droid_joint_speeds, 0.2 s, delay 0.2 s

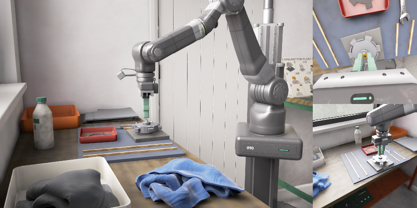R joints 47 41 73 0 66 -160, 393 -449 93, 0 0 -100, -92 -40 0, 13. Torso joints 310. Camera 1455 -118 312, -95 -26 -16, -26 97 -1

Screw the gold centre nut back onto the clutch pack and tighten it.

[0.00, 0.00, 0.01, 0.00, -0.01, 0.00, 1.00, 0.000]
